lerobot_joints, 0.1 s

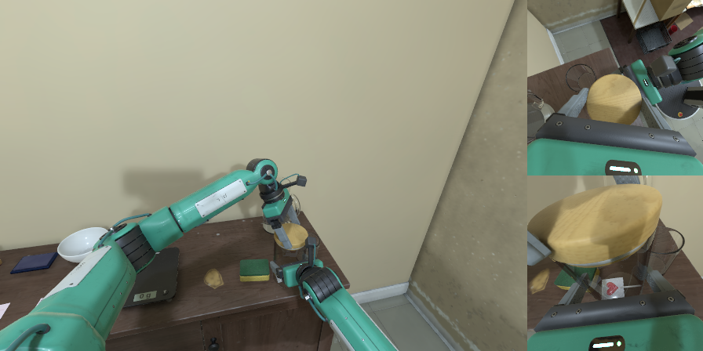R joints 46 -9 -62 66 -160 36 18, 669 296 869, 57 67 -47, 76 -65 0, 99. L joints 61 46 -48 84 -93 89 -48, 671 296 982, 10 -45 -89, -98 -22 0, 97. Torso joints 640. Camera 121 62 1465, 76 46 -45, 52 -85 1
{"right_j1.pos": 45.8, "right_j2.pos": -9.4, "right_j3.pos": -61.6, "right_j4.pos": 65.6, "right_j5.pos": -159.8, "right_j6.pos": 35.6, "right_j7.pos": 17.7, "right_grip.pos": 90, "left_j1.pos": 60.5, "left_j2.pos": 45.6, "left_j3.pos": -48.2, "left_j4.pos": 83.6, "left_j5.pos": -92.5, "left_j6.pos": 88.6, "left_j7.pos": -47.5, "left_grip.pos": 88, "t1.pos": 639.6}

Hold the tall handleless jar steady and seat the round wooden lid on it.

{"right_j1.pos": 45.8, "right_j2.pos": -9.4, "right_j3.pos": -61.6, "right_j4.pos": 65.6, "right_j5.pos": -159.9, "right_j6.pos": 35.6, "right_j7.pos": 17.7, "right_grip.pos": 100, "left_j1.pos": 60.6, "left_j2.pos": 45.6, "left_j3.pos": -48.3, "left_j4.pos": 83.9, "left_j5.pos": -92.7, "left_j6.pos": 88.8, "left_j7.pos": -47.2, "left_grip.pos": 100, "t1.pos": 639.7}
